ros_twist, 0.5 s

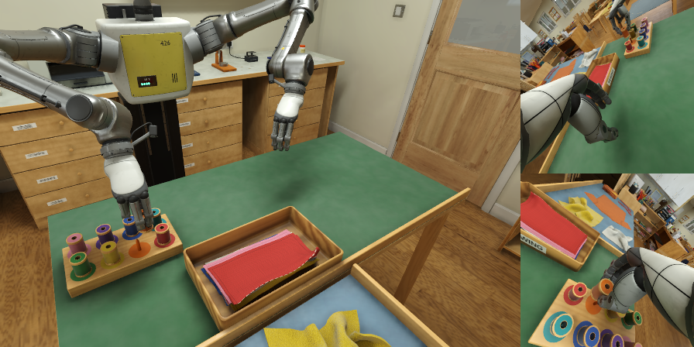R 716 -237 892, 0 -1 -100, 100 -8 0, 25, tips 15 28 134, 25 70 136, 7 68 135, -11 47 60. L 628 217 937, 0 0 -100, -64 77 0, 50, tips 13 -18 134, 25 -84 135, 7 -83 135, -11 -84 131. Base. Camera 1289 -303 1360, -69 47 -55, 54 84 4

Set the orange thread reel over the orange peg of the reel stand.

right_twist: {linear: {x: -0.005, y: -0.044, z: -0.039}, angular: {x: 0.01, y: 0.01, z: 0.11}}
right_gripper: {position: 0.011}
right_thumb: {thumb_x: 0.000, thumb_y: -0.002, thumb_z: -0.002}
right_index: {index_x: 0.000, index_y: 0.000, index_z: 0.000}
right_middle: {middle_x: 0.000, middle_y: 0.000, middle_z: 0.000}
right_ring: {ring_x: 0.000, ring_y: 0.000, ring_z: 0.000}
left_twist: {linear: {x: 0.000, y: -0.001, z: 0.000}, angular: {x: 0.00, y: 0.00, z: 0.00}}
left_gripper: {position: 0.050}
left_thumb: {thumb_x: 0.000, thumb_y: 0.000, thumb_z: 0.000}
left_index: {index_x: 0.000, index_y: 0.000, index_z: 0.000}
left_middle: {middle_x: 0.000, middle_y: 0.000, middle_z: 0.000}
left_ring: {ring_x: 0.000, ring_y: 0.000, ring_z: 0.000}
cmd_vel: {linear: {x: 0.000, y: 0.000}, angular: {z: 0.000}}
